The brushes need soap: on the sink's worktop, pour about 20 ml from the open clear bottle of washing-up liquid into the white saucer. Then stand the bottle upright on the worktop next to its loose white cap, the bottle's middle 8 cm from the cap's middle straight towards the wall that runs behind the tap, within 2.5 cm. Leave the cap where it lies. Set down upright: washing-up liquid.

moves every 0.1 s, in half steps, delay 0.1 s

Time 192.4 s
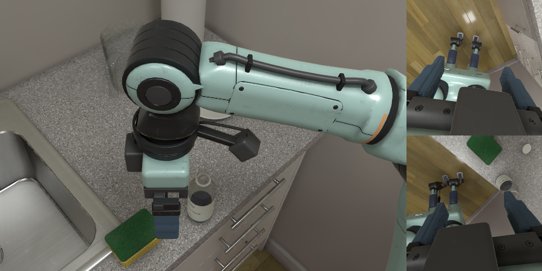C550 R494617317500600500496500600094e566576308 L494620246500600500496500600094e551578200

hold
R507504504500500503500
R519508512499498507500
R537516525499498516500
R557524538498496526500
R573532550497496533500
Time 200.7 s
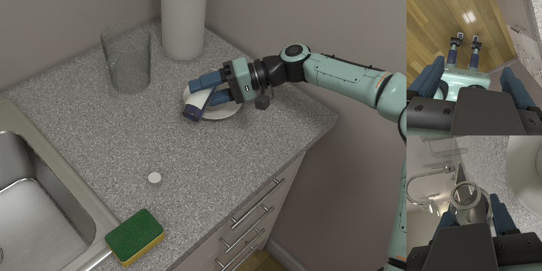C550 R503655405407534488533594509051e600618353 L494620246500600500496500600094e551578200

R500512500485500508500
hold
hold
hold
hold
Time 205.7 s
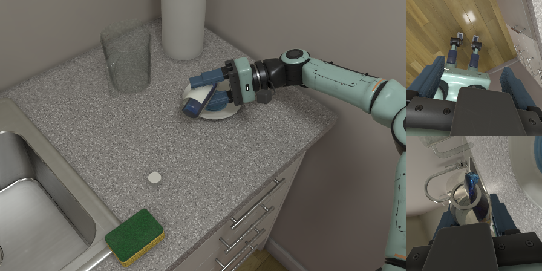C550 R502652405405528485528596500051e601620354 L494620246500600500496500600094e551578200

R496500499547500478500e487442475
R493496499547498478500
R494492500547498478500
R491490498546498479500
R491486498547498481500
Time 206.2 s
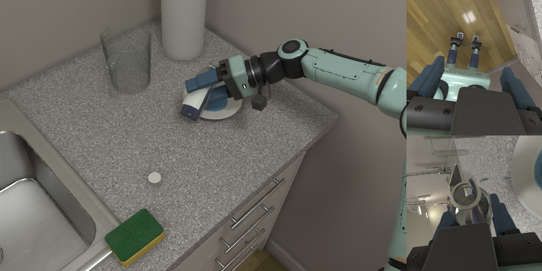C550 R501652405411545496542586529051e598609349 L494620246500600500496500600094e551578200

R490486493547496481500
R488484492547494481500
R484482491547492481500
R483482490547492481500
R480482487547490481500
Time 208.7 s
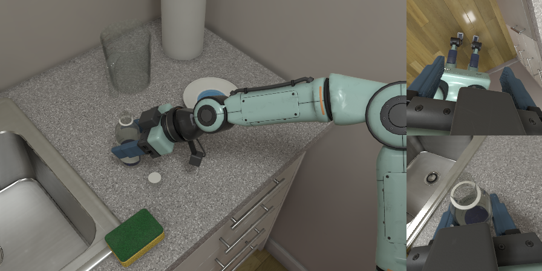C550 R465661376419557514518500598051e576597342 L494620246500600500496500600094e551578200

hold
hold
hold
hold
hold
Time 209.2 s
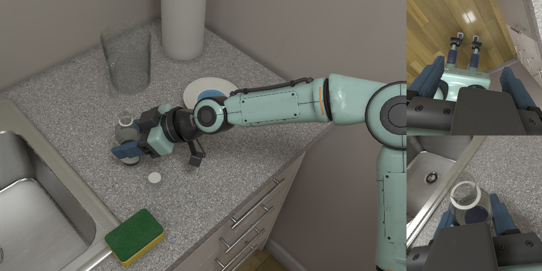C550 R465661376419557515518500598051e576597342 L494620246500600500496500600094e551578200

hold
hold
R500502500500500500515
hold
R500502500
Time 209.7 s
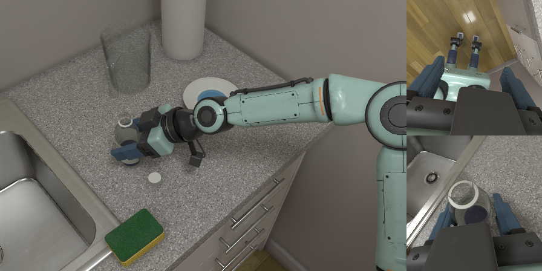C550 R465662376419557515518500598066e576597342 L494620246500600500496500600094e551578200

hold
R503500500500500500528
R514492499
R528484496
R548468492
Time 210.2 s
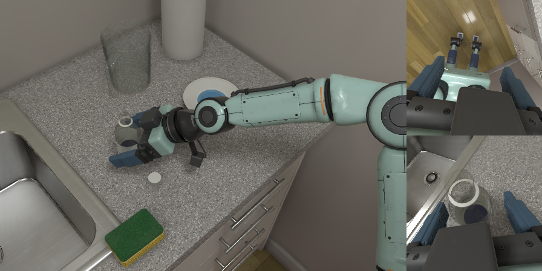C550 R466661376419557515518500598094e578597342 L494620246500600500496500600094e551578200

R565454488
R579440488
R586428486
R584424487
R577426486
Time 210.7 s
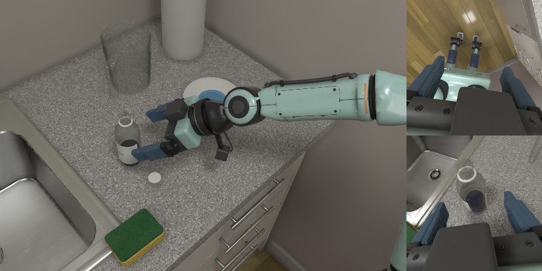C550 R481649373419557515518500598094e592591334 L494620246500600500496500600094e551578200

R562436489
R548448492
R529468494
hold
hold
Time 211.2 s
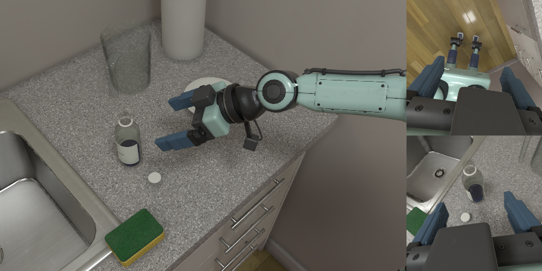C550 R490640371419557515518500598094e601588328 L494620246500600500496500600094e551578200

hold
hold
hold
hold
hold
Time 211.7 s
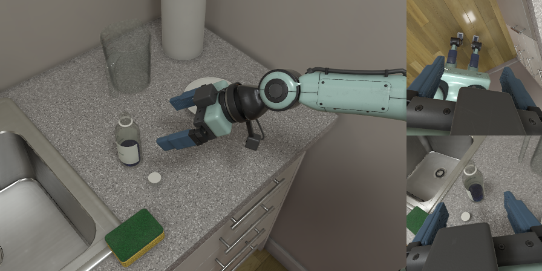C550 R490640371419557515518500598094e601588328 L494620246500600500496500600094e551578200

hold
hold
hold
hold
hold
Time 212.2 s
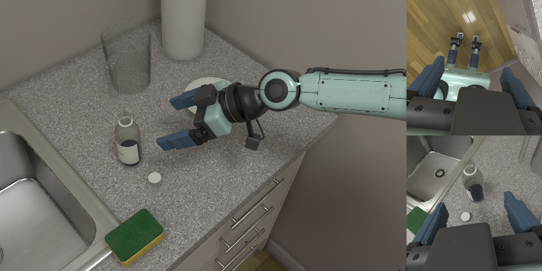C550 R490640371419557515518500598094e601588328 L494620246500600500496500600094e551578200

hold
hold
hold
hold
R500498500
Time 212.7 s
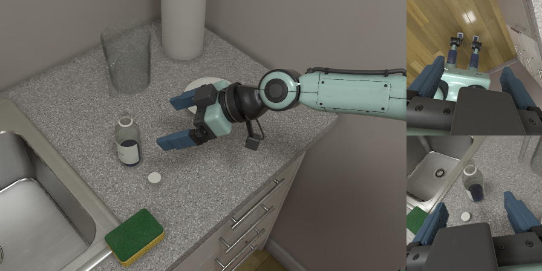C550 R490640371419557515518500598094e601588328 L494620246500600500496500600094e551578200

hold
hold
R500500500
hold
hold
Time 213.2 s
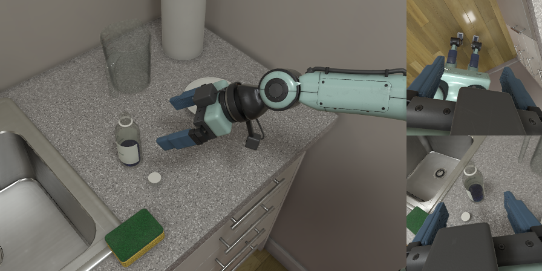C550 R490640371419557515518500598094e601588328 L494620246500600500496500600094e551578200

done
